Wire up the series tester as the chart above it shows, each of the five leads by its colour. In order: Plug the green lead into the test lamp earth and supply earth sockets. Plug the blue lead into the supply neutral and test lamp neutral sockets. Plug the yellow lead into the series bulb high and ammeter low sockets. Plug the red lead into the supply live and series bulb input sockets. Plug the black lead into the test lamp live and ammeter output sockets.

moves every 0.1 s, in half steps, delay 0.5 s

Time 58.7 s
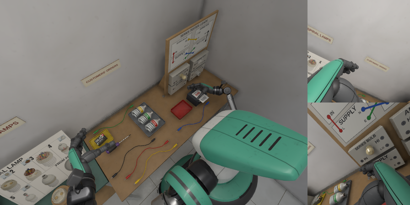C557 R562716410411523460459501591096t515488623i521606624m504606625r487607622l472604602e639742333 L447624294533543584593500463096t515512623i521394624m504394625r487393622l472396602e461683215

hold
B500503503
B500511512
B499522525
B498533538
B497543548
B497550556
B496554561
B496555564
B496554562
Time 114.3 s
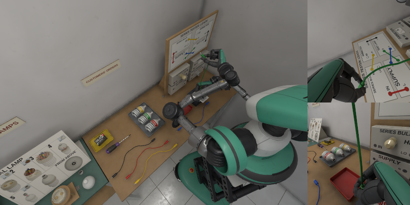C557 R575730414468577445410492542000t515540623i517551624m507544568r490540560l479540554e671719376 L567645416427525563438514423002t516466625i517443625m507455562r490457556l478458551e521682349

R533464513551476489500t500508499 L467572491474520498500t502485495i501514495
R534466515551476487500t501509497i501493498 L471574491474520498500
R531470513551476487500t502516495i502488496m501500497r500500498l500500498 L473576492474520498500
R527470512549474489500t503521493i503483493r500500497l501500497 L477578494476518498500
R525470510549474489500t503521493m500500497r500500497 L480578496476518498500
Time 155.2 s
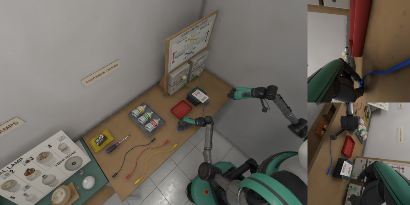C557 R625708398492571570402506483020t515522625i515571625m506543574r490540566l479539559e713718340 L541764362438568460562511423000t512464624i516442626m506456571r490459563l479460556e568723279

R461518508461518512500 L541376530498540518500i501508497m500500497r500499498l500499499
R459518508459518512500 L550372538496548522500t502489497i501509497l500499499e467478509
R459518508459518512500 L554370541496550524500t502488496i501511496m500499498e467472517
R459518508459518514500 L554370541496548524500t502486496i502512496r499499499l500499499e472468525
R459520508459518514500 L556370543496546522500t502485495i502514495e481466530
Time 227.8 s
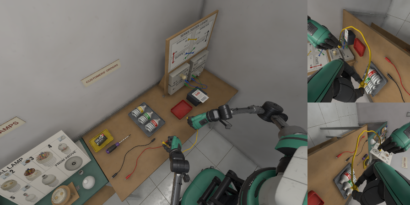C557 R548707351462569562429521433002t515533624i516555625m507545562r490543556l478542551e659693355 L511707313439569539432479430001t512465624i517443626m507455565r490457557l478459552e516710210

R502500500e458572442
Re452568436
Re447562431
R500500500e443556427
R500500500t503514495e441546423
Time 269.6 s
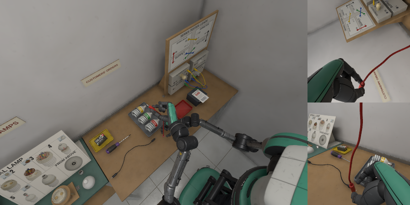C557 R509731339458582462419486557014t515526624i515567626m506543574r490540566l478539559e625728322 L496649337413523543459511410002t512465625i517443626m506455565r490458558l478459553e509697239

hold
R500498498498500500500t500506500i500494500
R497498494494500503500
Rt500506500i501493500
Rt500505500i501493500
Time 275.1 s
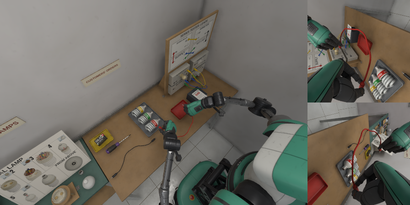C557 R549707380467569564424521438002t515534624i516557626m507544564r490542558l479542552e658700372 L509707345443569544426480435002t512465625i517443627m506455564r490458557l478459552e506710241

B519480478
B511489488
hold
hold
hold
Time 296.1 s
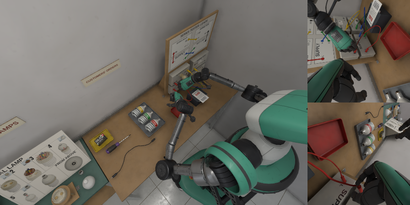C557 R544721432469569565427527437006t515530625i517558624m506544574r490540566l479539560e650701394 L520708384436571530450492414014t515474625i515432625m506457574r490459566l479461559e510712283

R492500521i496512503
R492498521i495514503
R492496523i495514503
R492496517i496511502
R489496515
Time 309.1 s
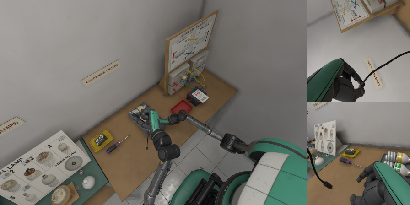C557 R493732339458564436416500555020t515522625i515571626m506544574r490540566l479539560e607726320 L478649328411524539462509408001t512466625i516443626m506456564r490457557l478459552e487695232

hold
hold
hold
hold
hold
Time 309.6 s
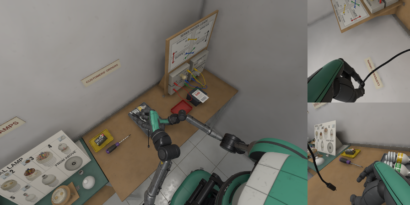C557 R493732339458565436416500555020t515522625i515571626m506544574r490540566l479539560e607726320 L478649328411524539462509408001t512466625i516443626m506456565r490457557l478459552e487695232

hold
Lt501491498i501508497r500500501l501500501
hold
hold
hold
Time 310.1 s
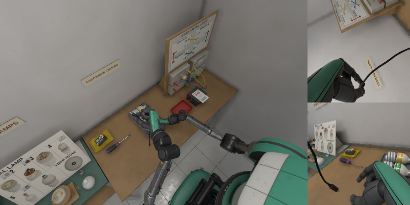C557 R493732339458565436416500555020t515522625i515571626m506544574r490540566l479539560e607726320 L478649328411524539462509408001t512466625i516443626m506456565r490457557l478459552e487695232

hold
hold
hold
hold
hold
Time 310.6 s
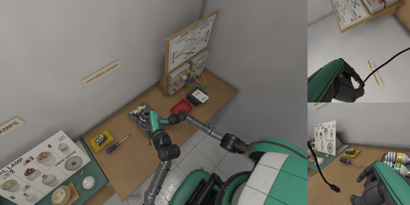C557 R493732339458565436416500555020t515522625i515571626m506544574r490540566l479539560e607726320 L478649328411524539462509408001t511466625i516443626m506456565r490457558l478459553e487695232

hold
hold
hold
hold
hold
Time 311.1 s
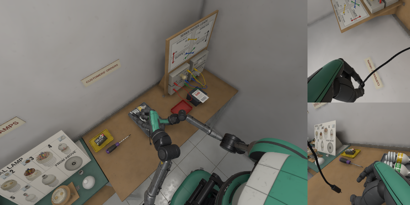C557 R493732339458565436416500555020t515522625i515571626m506544574r490540566l479539560e607726320 L478649328411524539462509408001t511466625i516443626m506456565r490457558l479459553e487695232

hold
hold
R499496490506500499500t500503500i500498500
R496492480516502499500
R495488462530502497500
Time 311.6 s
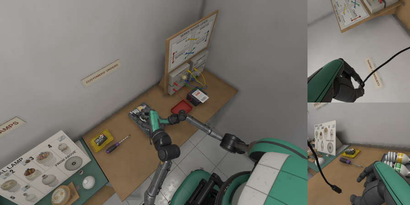C557 R493732339458565436416500555020t515522625i515571626m506544574r490540566l479539560e607726320 L478649328411524539462509408001t511466625i516443626m506456565r490457558l479459553e487695232

R491484449540502496500
R485490441536502497500
R477496444526502498500e493502491
R478502460e494498501
R484502475506500499500e497494508
hold
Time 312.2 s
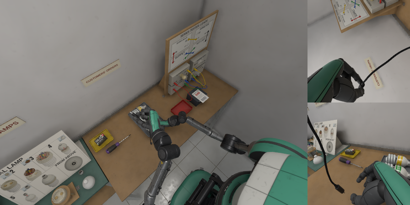C557 R492731335458573446417493555017t515525625i515569626m506544574r490540566l479539560e608727319 L478649328411524539462509408001t511466625i516443626m506456565r490457558l479459553e487695232

hold
hold
hold
R502502500498500500500t500505500i500493500
R504502502496500500500
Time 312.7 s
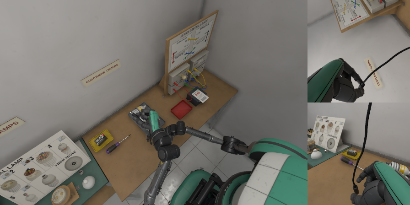C557 R488731325459582459417486554016t515525625i515569626m506544574r490540566l479539560e607726318 L478649328411524539462509408001t511466625i516443626m506456565r490457558l479459553e487695232

Rt500505500i500493500
Rt500505500i500493500
R500500500t500505500i501493500
Rt500505500i501492500
Rt500501499
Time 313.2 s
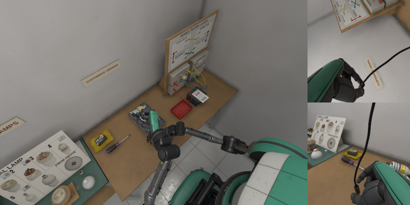C557 R488732325459581458417486554010t515529625i515564626m506544574r490540566l479539560e607727318 L478649328411524539462509408001t511466625i516443626m506456565r490457558l479459553e487695232

Rt500506498i501492497m500500499r500500499l500500499
Rt501512496i502488495m500500497r500500497l500500497
Rt502517495i503486494
Rm500500497r500500497l501500497
Rt502516495i502486494m500500497r500500497
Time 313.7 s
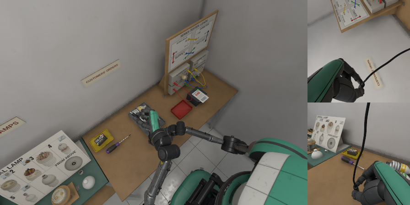C557 R488732325459581458417486554003t515532625i516557627m506544574r490540566l479539560e607727318 L478649328411524539462509408001t511466625i516443626m506456565r490457558l479459553e487695232

Rm500500497l501501498
R500498500i502485494m500500497r500500497l500500498
R504494502506494497500 L502504496498502498500
R511488507514488497500m500500497r500501497l500500498 L501510494496502498500
R521480512528478497500 L501520488494504497500
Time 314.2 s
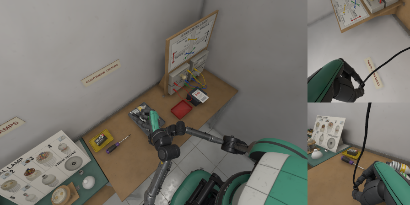C557 R488732325459581458417486554001t515534624i517556626m506544570r490540562l479540556e607727318 L478649328411524539462509408001t511466625i516443626m506456565r490457558l479459553e487695232

R530472517538472497500m500500497r500501498l500501498 L502532482489506495500
R534468521544466496500 L504544474485508491500
R534468521546464496500 L503552470481510490500
R534468521546464496500m500501498r499501499l500501499 L503558466481510488500
R534468521546466496500 L503562466479510488500
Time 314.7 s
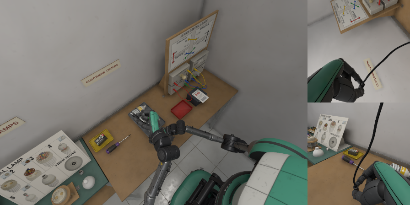C557 R490730326463585463413483546001t515534624i516556626m506544566r490541558l479540553e608725322 L478651327412526540460507408001t511466625i516443626m506456565r490457558l479459553e487696231

R534470519546464496500 L503564468479512490500
R536472517544464496500t503515495r500502499 L503564472479512490500t503489497i502509497r500500499l500500499
R534472517544464496500 L503564472481510490500t503490497i501508498
R532472515546466494500 L504564474481508490500t503491497i501507498
R529474513546466494500 L506568477483510490500
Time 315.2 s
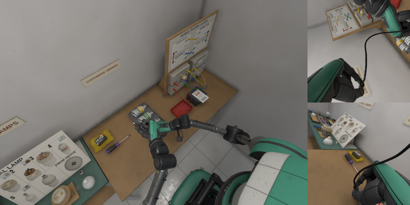C557 R499723333473596490404474511002t515534624i516556626m506545563r490542556l478541551e613717334 L479665319419540542453498412001t511466625i516443626m506456565r490457558l479459553e486700222

R529476511546466496500 L504568480483510490500t502492498i501509497
R529478509544464496500 L504568482483510490500r500500501l501500501
R529476511544464496500 L504566482483508492500t502491498
R529478511544464494500 L506566481483508492500i501508498
R529478511546466494500 L505564484483508492500
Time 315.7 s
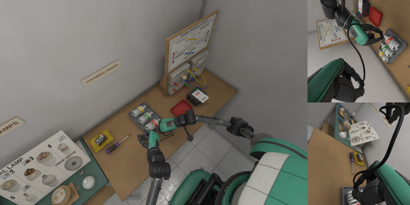C557 R507716338476595521406482473002t516534624i516556626m506545563r490543556l478542551e618709342 L480682312426553542445488418001t512465624i516443626m506456565r490458557l478459552e487704211

R527480510546466496500 L505556486485508491500i501508497
R527480510542468496500 L503544488489506493500
R521484508532474497500 L503530492493504495500
R515488507522482498500 L502518496496502498500
R506496503512492499500 L500508498
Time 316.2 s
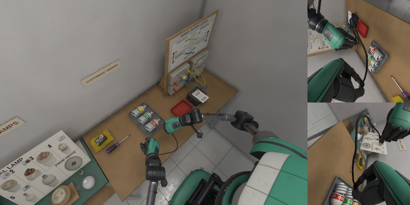C557 R514710342469582548419502442002t516534624i516556626m506545563r490543556l478542551e623702348 L482699308434564539437482424001t512465625i516443626m506456565r490458558l479459553e489707204

L500502498498500500500
R500500500500500498500
hold
L500500500
hold
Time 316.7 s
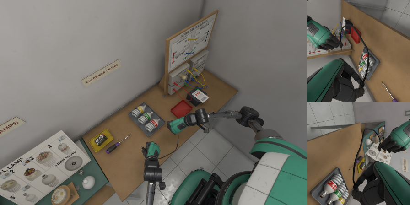C557 R519706344459569560431520430002t516534624i516556626m506545563r490543556l478542551e628697350 L483706306438569537434480428001t512465625i516443626m506456565r490458558l479459553e489707201

Re497516492 Lt501491498
Re486542477
Re476566460
Re467574451
Re463572443
R502500500e458568438
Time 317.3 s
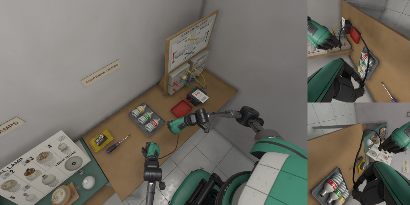C557 R519707344460569560431521430002t516534624i516556626m506545563r490543556l478542551e628698350 L483707306438569537434479428001t512465625i516443626m506456565r490458558l479459553e489707201

Re456562432
Re451558428
Re447550425
R500500500e445542421
R500500500e456528438
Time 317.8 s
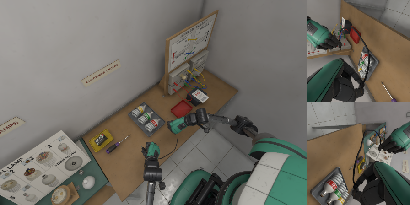C557 R519707344460569560432521430002t516534624i516556626m506545563r490543556l478542551e620715338 L483707306438569537434479428001t511465625i516443626m506456565r490458558l479459553e489707201

Re477514468
hold
hold
hold
hold
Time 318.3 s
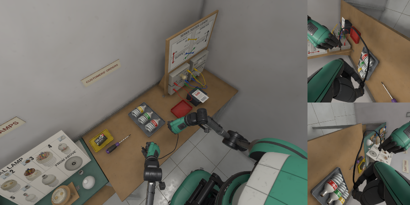C557 R519707344459569560432521430002t516534624i516556626m506545563r490543556l478542551e608726319 L483706306438569537434479428001t511465625i516443626m506456565r490458558l479459553e489707201

B501498499
B504493494
B508484486
B513474477
B518464469
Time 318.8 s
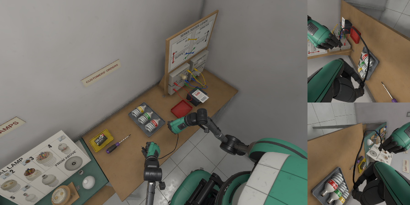C557 R519707344460569560431521430002t516534624i516556626m506545563r490543556l478542551e607727318 L483706306438569537434479428001t511465625i516443626m506456565r490458558l479459553e489707201

B522456461
B526449455
B528443450
B530438446
B531434443
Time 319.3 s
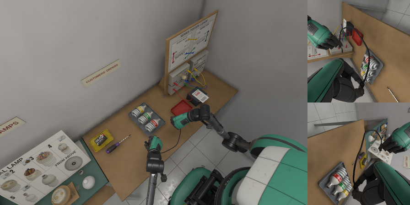C557 R527706357463569563428522434002t516534624i516556626m506545563r490543556l478542551e614727327 L489706321440569541430480432001t511465625i516443626m506456565r490458558l479459553e490707216

B532433441
B532433441
B531435443
B529438446
B527443450
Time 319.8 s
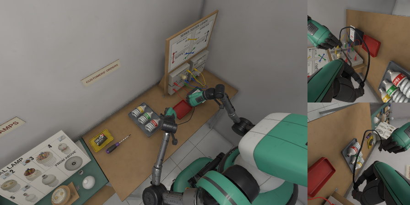C557 R560707397475569568417521448002t516534624i516556626m506545563r490543556l478542551e640727352 L516707368448569550419480445001t511465625i516443626m506456565r490458558l479459553e498707265

B524449455
B522457462
B518465470
B513475478
B508485486
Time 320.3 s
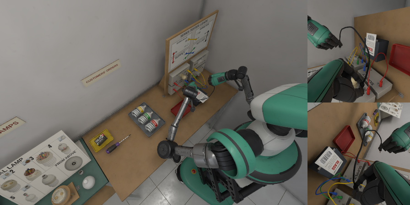C557 R603707434488569571409521465002t516534624i516556626m506545563r490543556l478542551e673727374 L555707414459569559410479462001t511465625i516443626m506456565r490458558l479459553e517707315

hold
hold
hold
hold
hold
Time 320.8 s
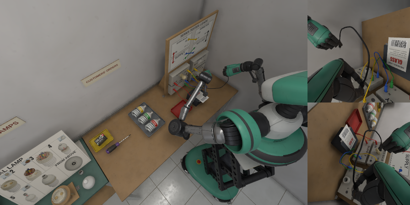C557 R628707449495569572406521474002t516534624i516556626m506545563r490543556l478542551e691727382 L578707434464569563407479471001t511465625i516443626m506456565r490458558l479459553e530707339

R499512514502496498500e517494508 L505500506500500498500
R492526527503490494500e532488517 L505500510499502494500
R484550548507482487500e530484521 L506502520501502490500
R478568564510476483500 L509502529503504484500
R475580577512470481500 L514504539502504478500
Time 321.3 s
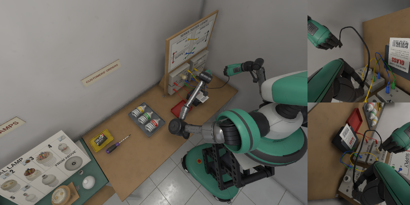C557 R628707449496569572406521474002t516534624i516556626m506545563r490543556l478542551e691727382 L577707433465569563407479471001t511465625i516443626m506456565r490458558l479459553e530707339

R473582583512468481500 L516504547502504474500
R473584583512468481500 L517506551501504472500
R473584583512468481500 L517506551501506472500
R471580579512470483500 L519506549503506472500t503491497i501507498
R467570577511474485500 L519506549504506474500
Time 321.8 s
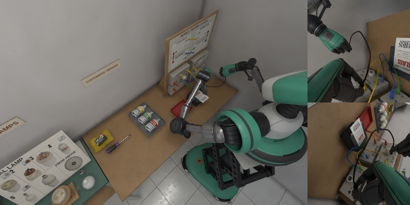C557 R624719461492565576414534462002t516534624i516556626m506545563r490543556l478542551e696723387 L580707439474572564404490473001t511465625i516443626m506456565r490458558l479459553e533709341

R462546568507482489500 L514506543502504476500
R459520556e454456540 L511504535502504480500
R465504537502496500500e467462531 L508502523503502486500
R476498522e476474518 L505500514501502492500
R489498509e487488507 L503500506
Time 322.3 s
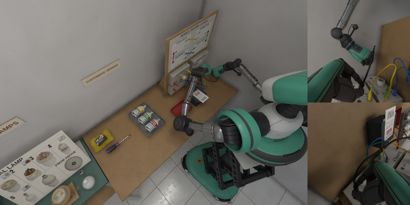C557 R616739482483560578432550447002t516534624i516556626m506545563r490543556l478542551e690716397 L585709451494575566404513477001t511465625i516442626m506456565r490458558l479459553e539712347

Re494498503
L502500500
R500498500
hold
hold
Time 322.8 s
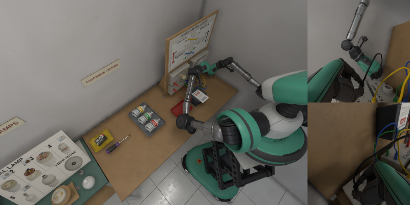C557 R610742491481559579436553445002t516534624i516556626m506545563r490543556l478542551e682708403 L587710457504575566405524479001t512465624i516442626m506456565r490458558l479459553e543712350

hold
L500498498
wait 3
R496498502
R493500507t503516495i502486495
R489500511500498500500
R487500513
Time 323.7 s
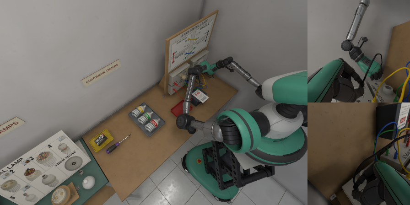C557 R610742492480559579436553445002t516534624i516556626m506545563r490543556l478542551e682708403 L587710457504575567405524479001t512465624i516442626m506456565r490458558l479459553e543713350

R489498511
R493498507
R496498504
hold
Lt501492498i502509497
Rt500514495i503484494
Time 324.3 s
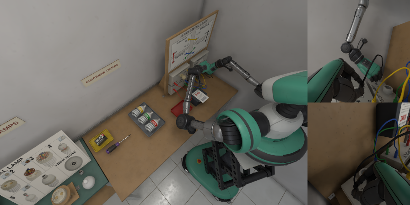C557 R607742494480559578436553444001t517535624i516557626m506545563r490543556l478542551e679705404 L587710457504575566405524479001t512465624i516442626m506456565r490458558l479459553e543713350

hold
hold
hold
R498500504
hold
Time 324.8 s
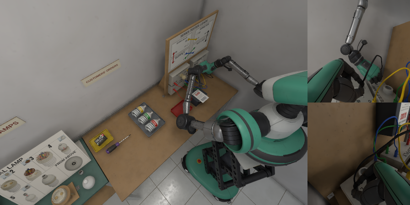C557 R607742494480559578436553444001t518535624i516557626m506545563r490543556l478542551e678705405 L587710457504575567405524479001t511465624i516443626m506456565r490458558l479459553e543713350

R497498506
hold
R495498507
R495498507
R495498507
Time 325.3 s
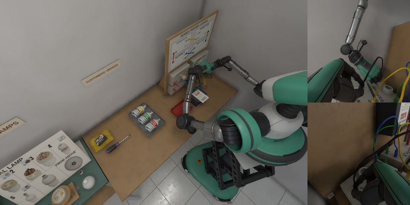C557 R607742494480559578436553444001t518535624i517557626m506545563r490543556l478542551e678705405 L587710457504575567405524479001t511465624i517443626m506456565r490458558l479459553e543713350

hold
hold
Lt503491498i500507498
hold
Rt499507498i500492497
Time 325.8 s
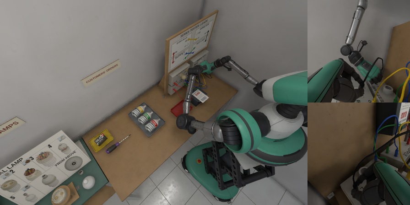C557 R606742495480559578436553444001t518535624i517557626m506545563r490543556l478542551e677704405 L587710457504575567405524479001t511465624i517443626m506456565r490458558l479459553e543713350

Rt501500500i500499500
Rt500499500i500501500
Rt500499500i501501500 Li502509497
Rt499498500i500502500
Rt500497500i500502500
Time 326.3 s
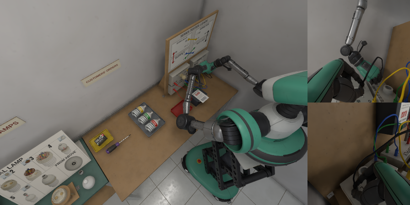C557 R606742495480559578436553444001t518535624i517557626m506545563r490543556l478542551e677704405 L587710457504575567405524479001t511465625i516442626m506456565r490458558l479459553e543713350

Rt499495500i499506499m500499504r500498504l500499503
Rt498497500i498504499m500499506r500499503
Rt498500500m500500506r500498507l501498506
Rm500500504r500499504
R502500498t499501500m500501504r500500504l500500503
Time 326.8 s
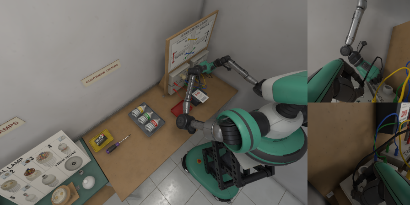C557 R606742496480559579436553444005t518532624i517560627m506545563r490543556l478542551e677704405 L587710457504575566405524479001t511465625i517443626m506456565r490458558l479459553e543713350

R504500496m500500502r500500502l500500502
R509498491m500500502r500500502
R517494486500500498500m500500502
R526490480r500499501l501500501
R532488473498502498500m500500502r500499501
